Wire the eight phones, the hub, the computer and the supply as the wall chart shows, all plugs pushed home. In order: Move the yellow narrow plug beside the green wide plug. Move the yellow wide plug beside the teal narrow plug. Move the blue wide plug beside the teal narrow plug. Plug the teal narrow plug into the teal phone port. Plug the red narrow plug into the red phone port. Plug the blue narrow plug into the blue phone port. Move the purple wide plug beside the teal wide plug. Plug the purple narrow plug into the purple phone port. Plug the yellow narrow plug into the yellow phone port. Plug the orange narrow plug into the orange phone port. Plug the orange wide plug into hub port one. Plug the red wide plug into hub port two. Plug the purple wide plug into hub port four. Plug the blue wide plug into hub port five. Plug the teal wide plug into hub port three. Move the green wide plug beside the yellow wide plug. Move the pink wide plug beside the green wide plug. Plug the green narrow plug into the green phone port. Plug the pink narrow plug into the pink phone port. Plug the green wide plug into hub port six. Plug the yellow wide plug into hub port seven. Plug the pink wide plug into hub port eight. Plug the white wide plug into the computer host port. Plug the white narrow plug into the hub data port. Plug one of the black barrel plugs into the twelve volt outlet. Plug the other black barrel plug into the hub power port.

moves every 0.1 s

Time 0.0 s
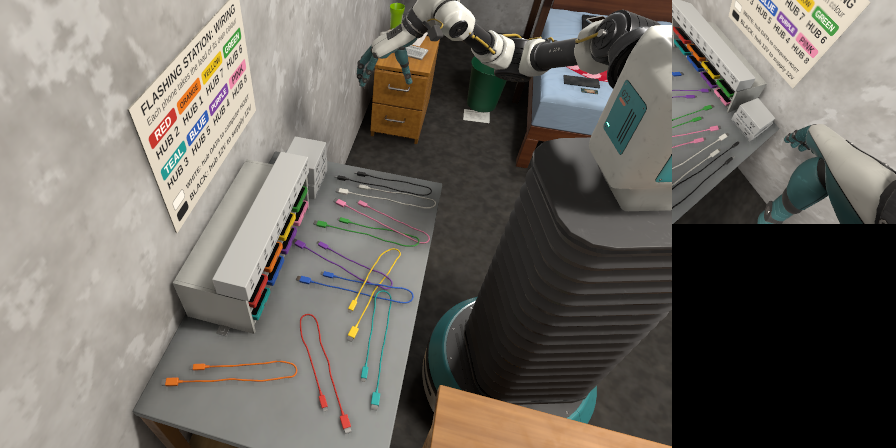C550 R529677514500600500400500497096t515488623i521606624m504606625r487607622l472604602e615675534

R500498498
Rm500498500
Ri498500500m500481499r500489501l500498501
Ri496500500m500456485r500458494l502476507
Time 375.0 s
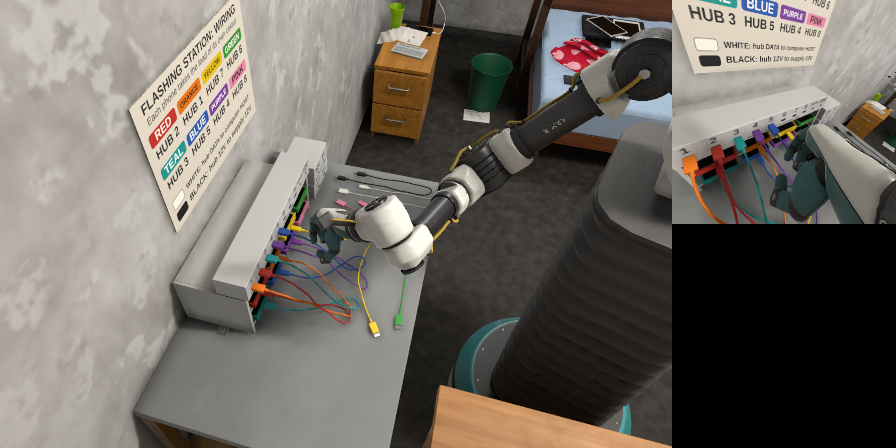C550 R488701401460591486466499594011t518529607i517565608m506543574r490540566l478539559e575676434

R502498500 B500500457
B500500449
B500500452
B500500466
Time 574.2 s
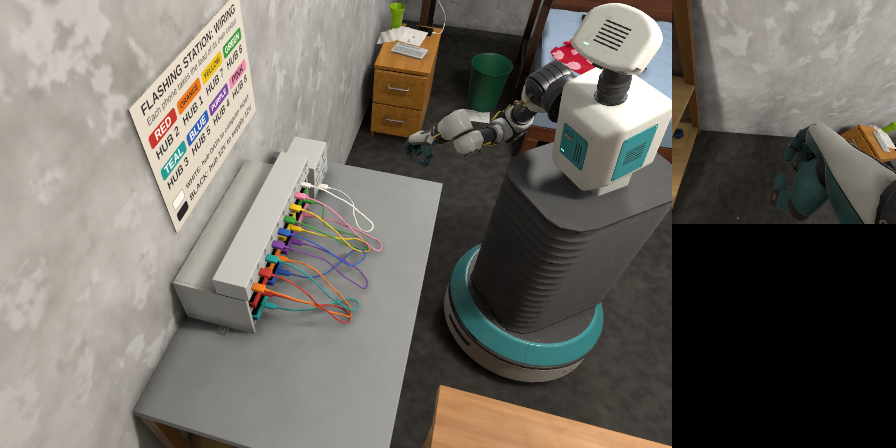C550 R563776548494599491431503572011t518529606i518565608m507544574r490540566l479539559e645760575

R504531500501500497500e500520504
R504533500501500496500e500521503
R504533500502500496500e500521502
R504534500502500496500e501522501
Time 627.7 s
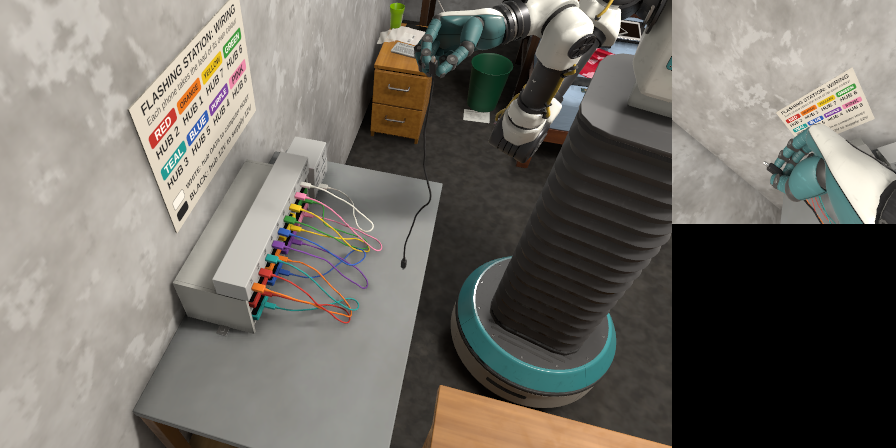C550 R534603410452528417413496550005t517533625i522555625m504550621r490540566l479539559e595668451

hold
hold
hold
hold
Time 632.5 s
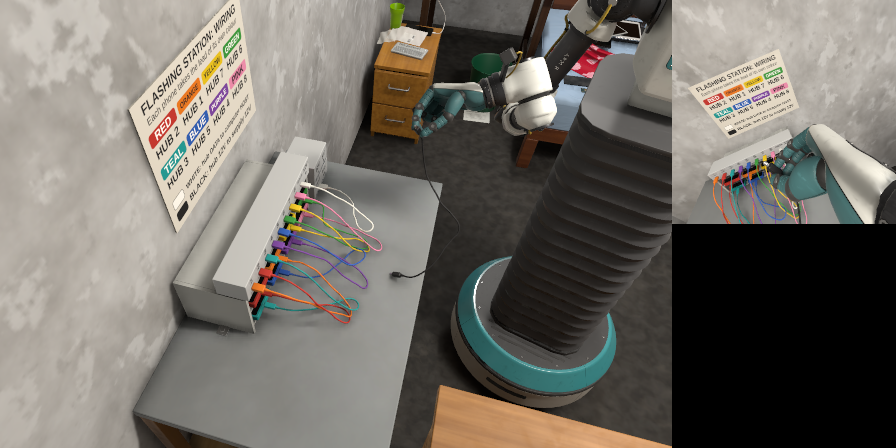C550 R541659443436554445433497574005t517533625i522555625m504550621r490540566l479539559e614690500

R508529523505508493500
R507529523506508494500
R506529523506509493500
R504529522505508491500
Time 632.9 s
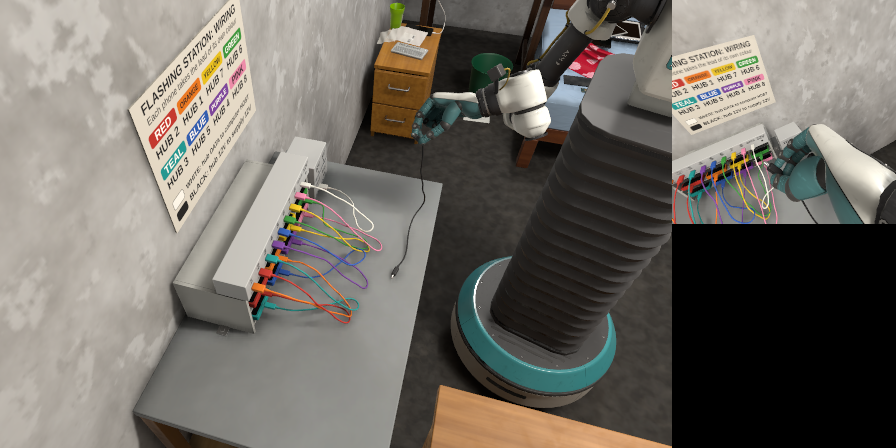C550 R543672454436564457442497582005t517533625i522555625m504550621r490540566l479539559e617690510

R500530521504508490500
R497532521505508489500
R494532520504507487500
R492532518503506486500
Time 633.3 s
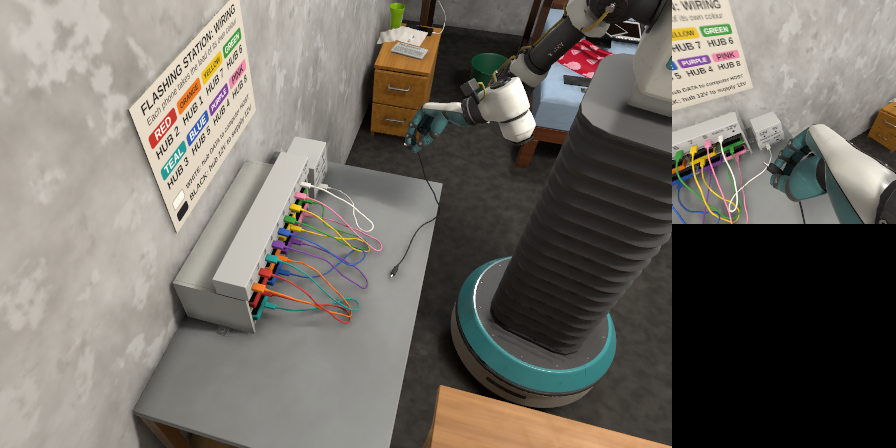C550 R541686464444576467451502587005t517533625i522555625m504550621r490540566l479539559e612684521

R489531517503506485500
R487531516503506484500
R485529513501507484500
R484529512500508484500
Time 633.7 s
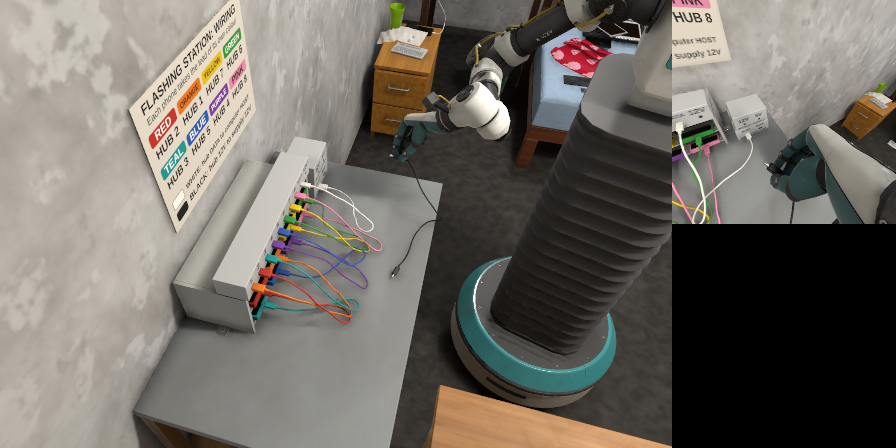C550 R536700471460587473461510592005t517533625i522555625m504550621r490540566l479539559e598673531

R483527510499510485500
R482524508498512485500
R482521504496512486500
R482519502495513488500
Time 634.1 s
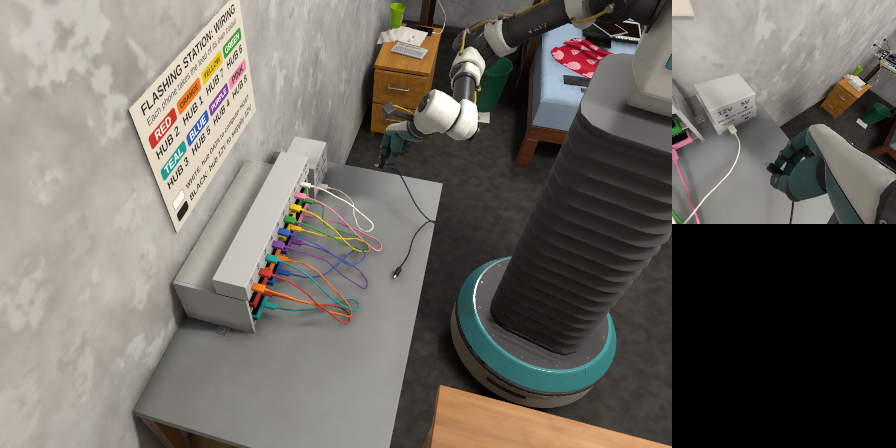C550 R528711474474593475480520596005t517533625i522555625m504550621r490540566l479539559e588664531

R482517501495513489500
R482516501494513489500
R481515501494513490500
R482515502494513491500
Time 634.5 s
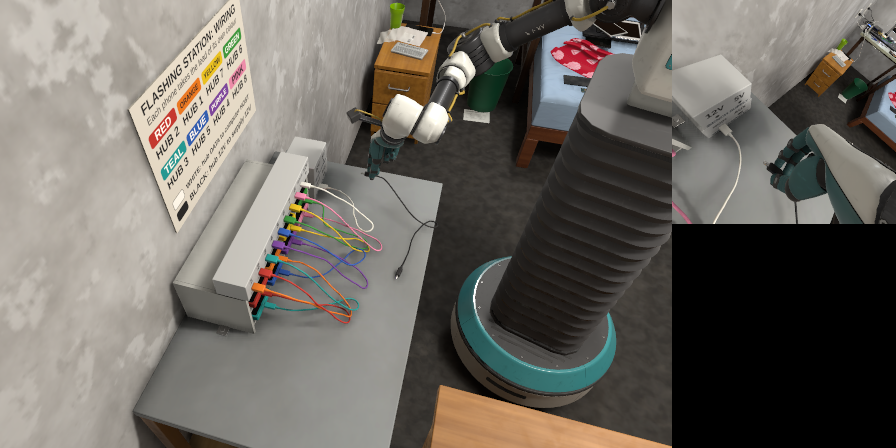C550 R521718475482594472500529596005t517533625i522555625m504550621r490540566l479539559e583664524

R486512501495511492500
R491508500496508495500
R496503500497504498500
R500500500499501499500
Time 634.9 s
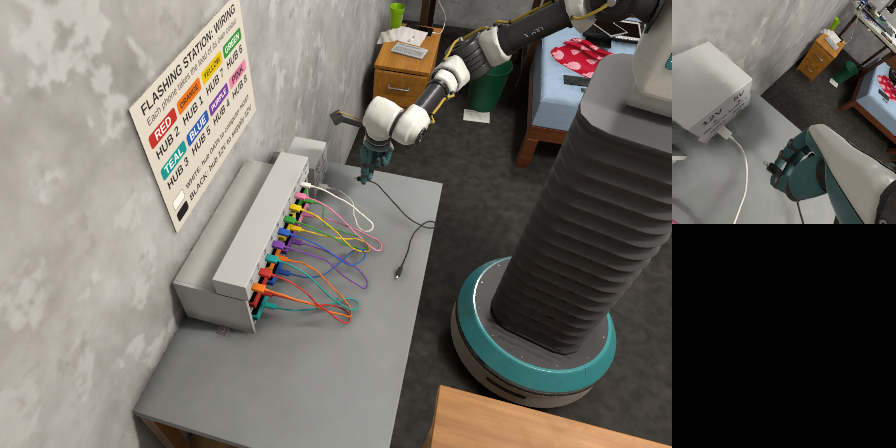C550 R517722475487594467515534593005t517533625i522555625m504550621r490540566l479539559e581664520

R501498500
hold
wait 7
R500498499
hold
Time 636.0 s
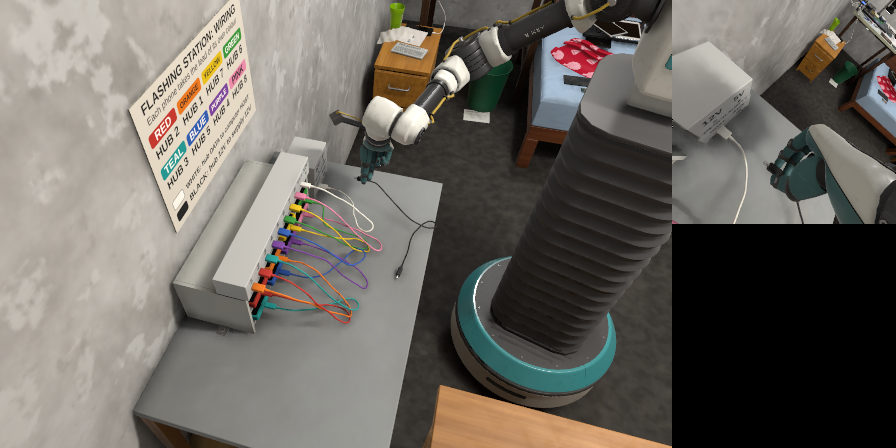C550 R516722475487594468515534593005t517533625i522555625m504550621r490540566l479539559e581664519

hold
hold
R492500503499500499500
R483501506498501498500
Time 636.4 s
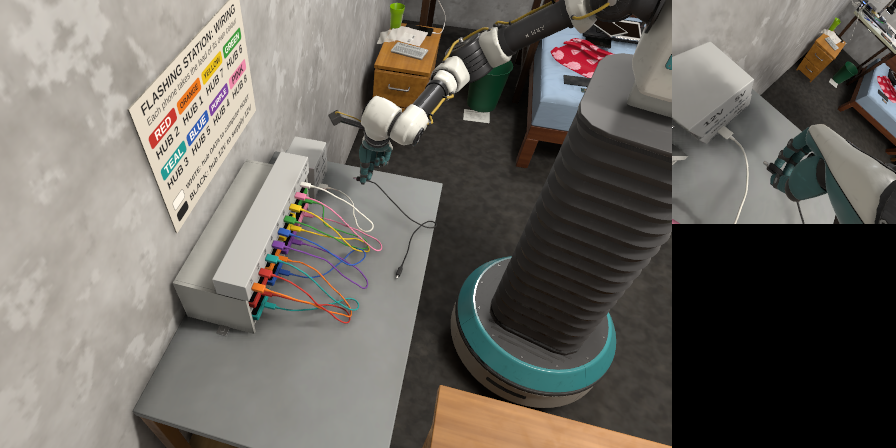C550 R515723476488594467515534593005t517533625i522555625m504550621r490540566l479539559e581664518

R474501508497502497500
R471502508497502497500
R472501508498501498500
R476500507499500498500
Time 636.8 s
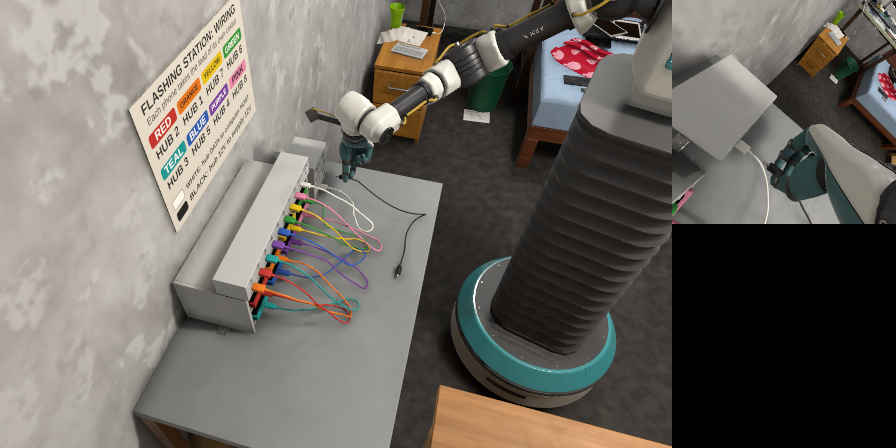C550 R504724479491593463519538591005t517533625i522555625m504550621r490540566l479539559e576663510

R481499506499500499500
R486499504
R488499504
R490498503
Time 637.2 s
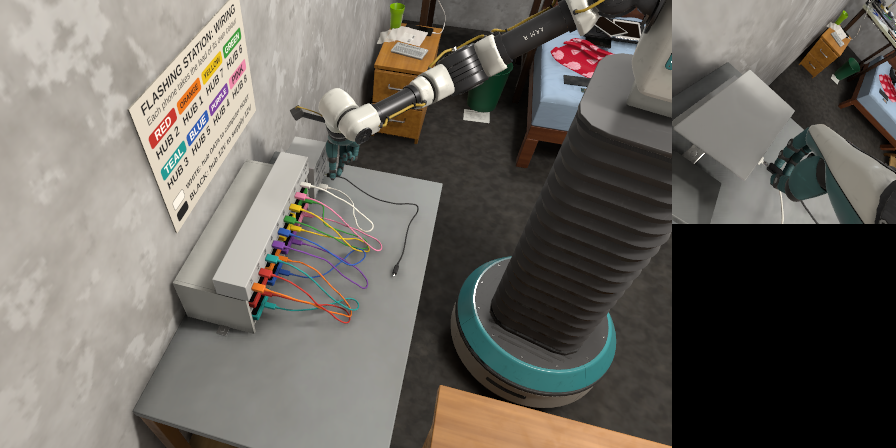C550 R497724481493592462519538590005t517533625i522555625m504550621r490540566l479539559e573661500

R495498501
hold
hold
hold
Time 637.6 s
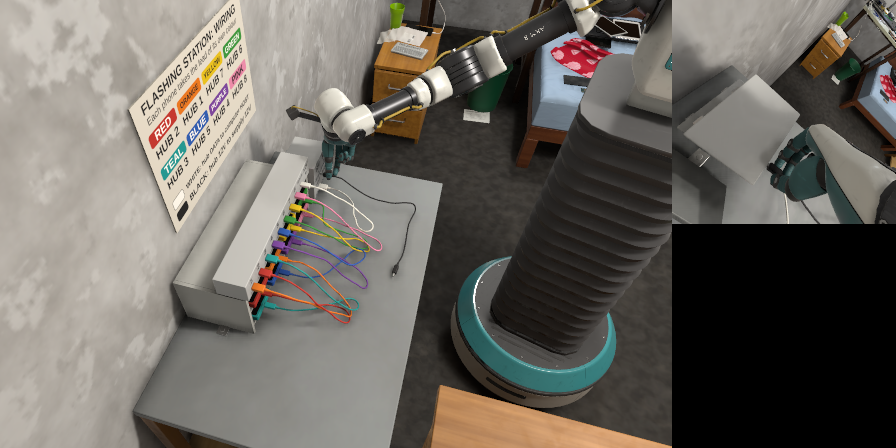C550 R494724481492592463519538590005t517533625i522555625m504550621r490540566l479539559e572660498

hold
hold
hold
R503497501
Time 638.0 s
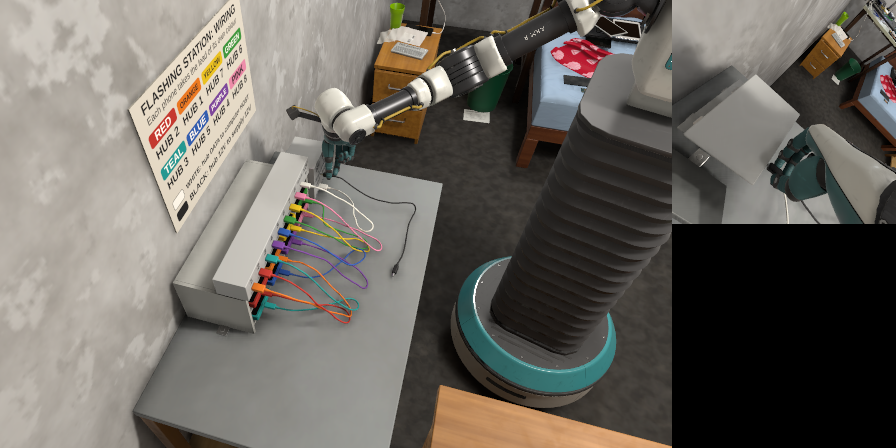C550 R494724481492592463519538590005t517533625i522555625m504550621r490540566l479539559e572660498

hold
hold
hold
R501498502
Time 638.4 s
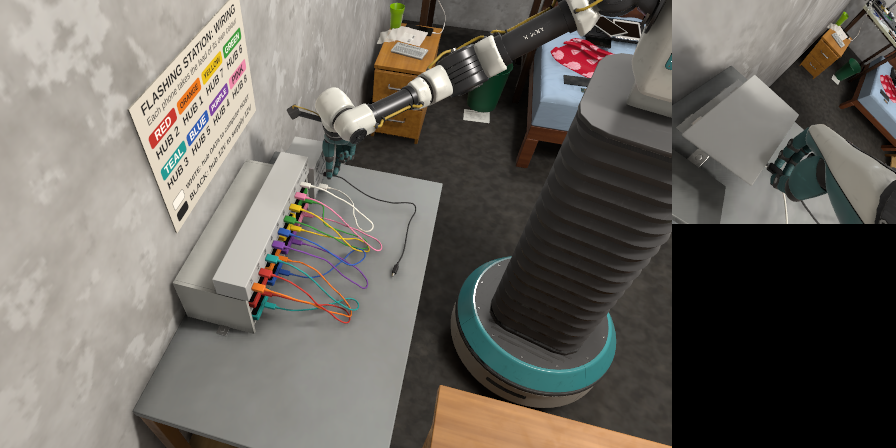C550 R494724482492592463519538590005t517533625i522555625m504550621r490540566l479539559e572660499

R500498503
hold
hold
hold
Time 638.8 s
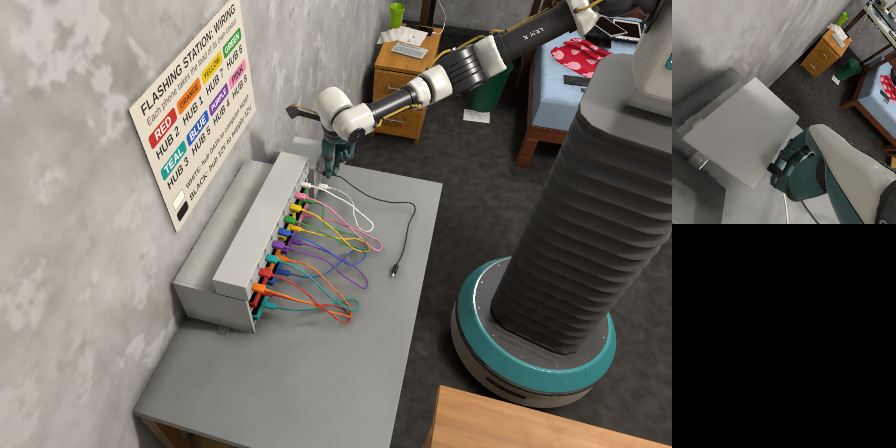C550 R494724482492592463519538590005t517533625i522555625m504550621r490540566l479539559e572660498

hold
hold
hold
hold
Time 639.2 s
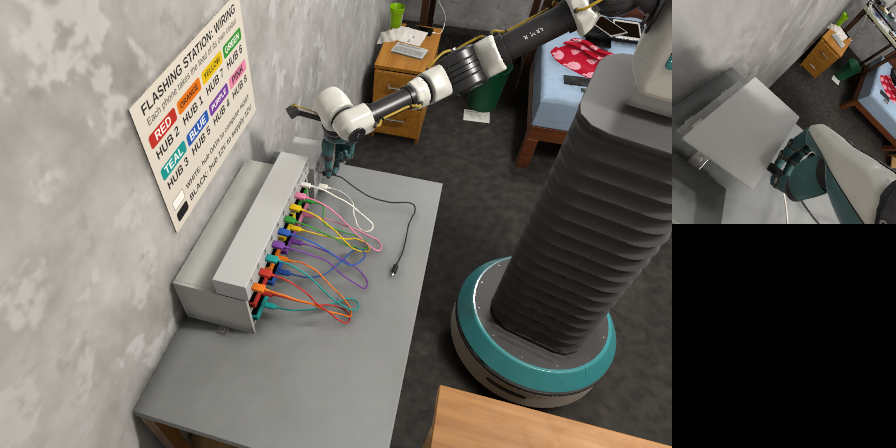C550 R494724482492592463519538590005t517533625i522555625m504550621r490540566l479539559e572660498

hold
hold
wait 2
R502497501
hold
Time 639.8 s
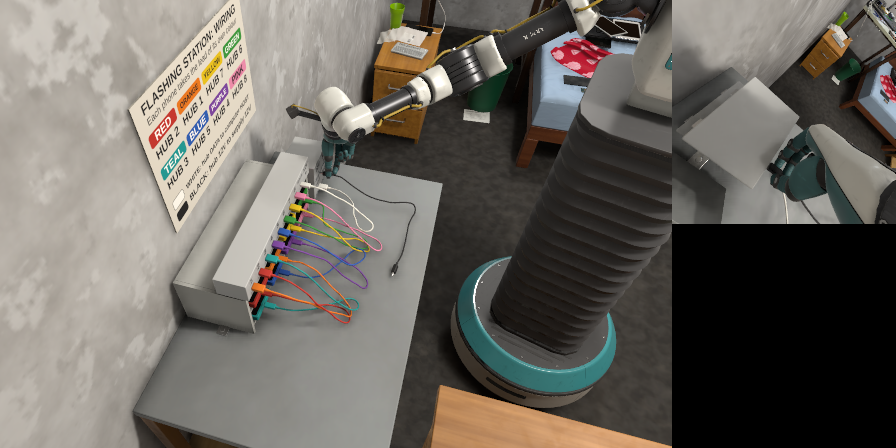C550 R494724482492592463519538590005t517533625i522555625m504550621r490540566l479539559e572660499

R501497502
R501498501
R500498501
hold
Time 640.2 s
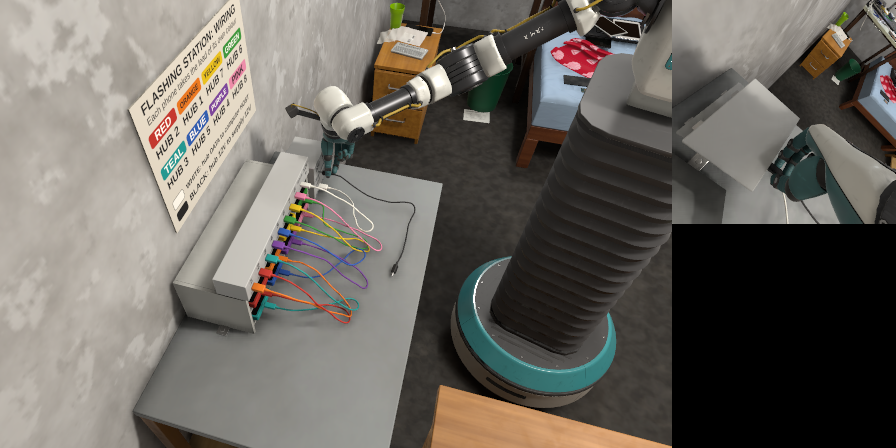C550 R494724483492592463519538590005t517533625i522555625m504550621r490540566l479539559e572660498

R500498500
Rt499505499m500501501
R500497500t499509498i500496499
R499497501t499512497i500497499m500501501
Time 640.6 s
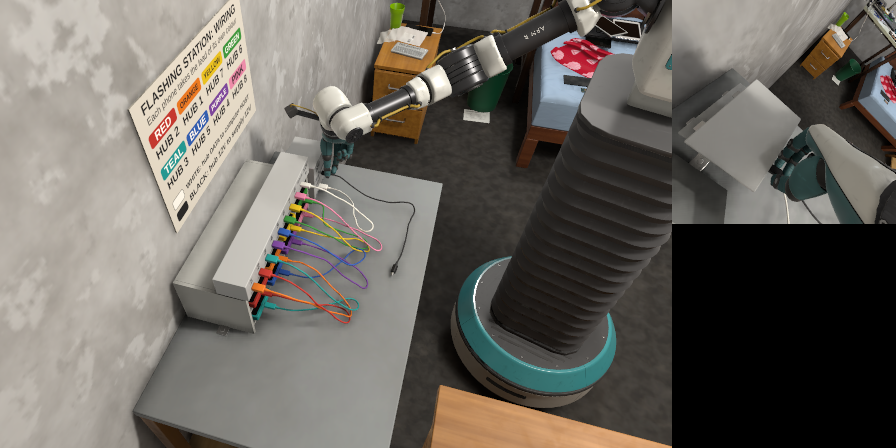C550 R493724483492592463519538590005t516532626i522554625m504551622r490540566l479539559e572659497

Rt500515496
R500498501t500516495m500497499
Rt501516494i500497499m501494498
hold
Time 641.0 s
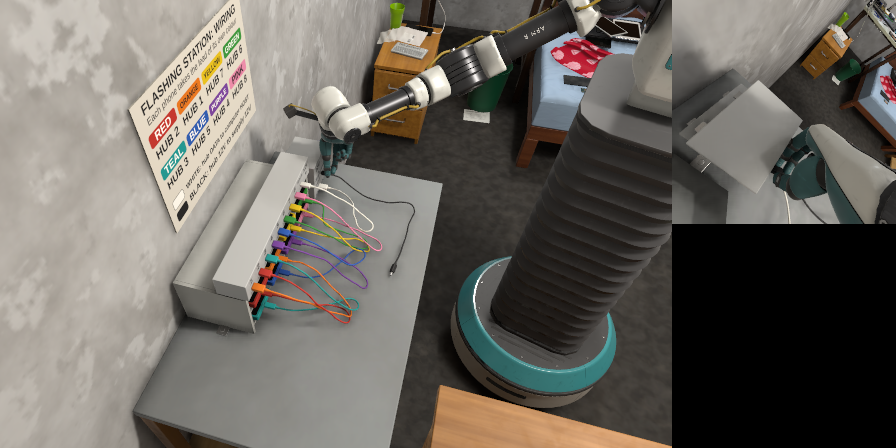C550 R493725483492592463519538590004t514536625i522557626m504554624r490540566l479539559e571659496

hold
hold
hold
hold
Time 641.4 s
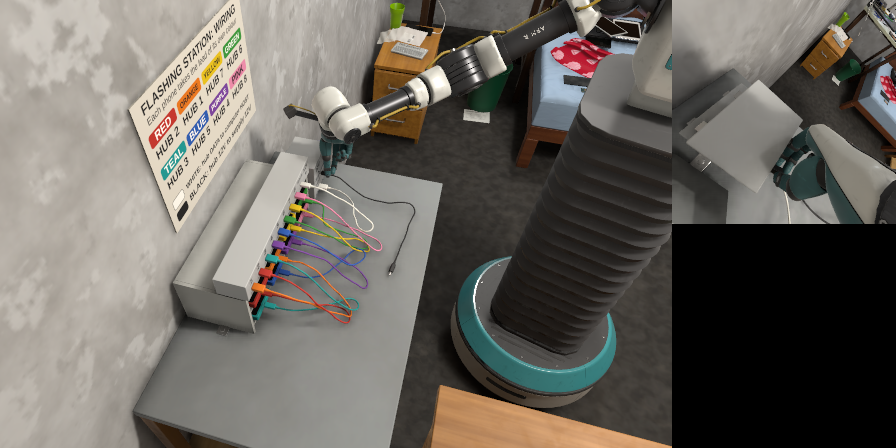C550 R493725483493592463519538590004t514537624i523557626m505554624r490540566l479539559e571659496

hold
hold
hold
hold
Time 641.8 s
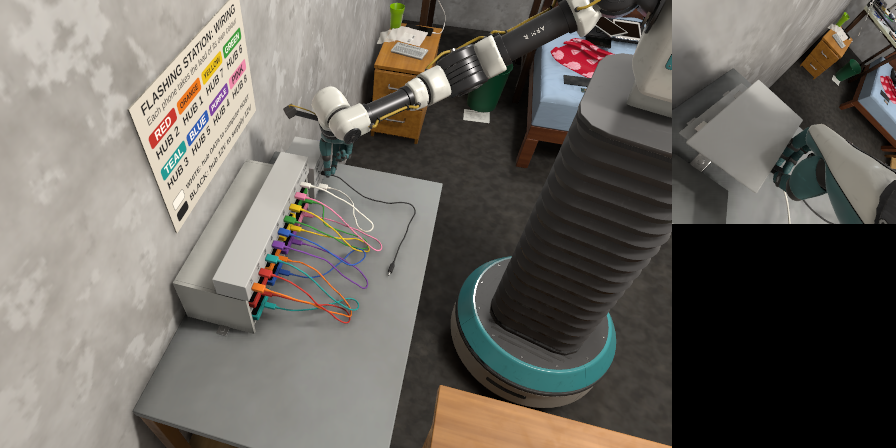C550 R493725483493592463519538590004t514537624i523557626m505554624r490540566l479539559e571659496

hold
R500496501
R500496500
R500495499
Rt499500500m500494498
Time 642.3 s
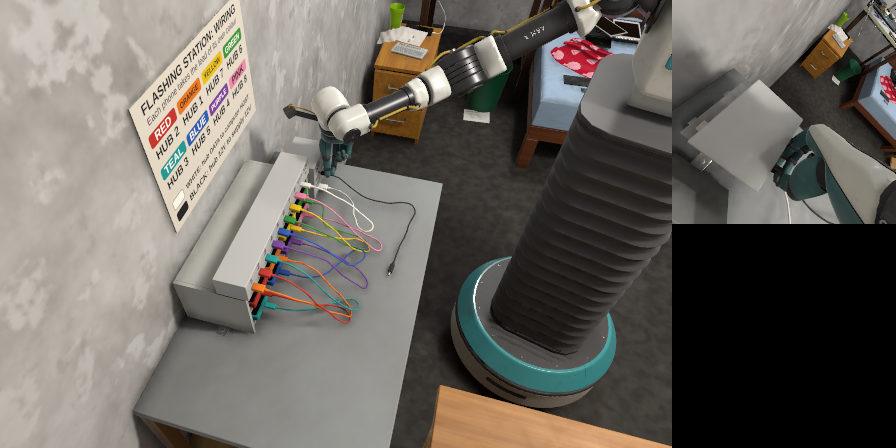C550 R492724483493592463519538590004t515537624i523558626m505554624r490540566l479539559e571659495

R500495499i499496499
Ri500496499m500495498
R499496500t500503500i500498499m500498499
Rt500506499
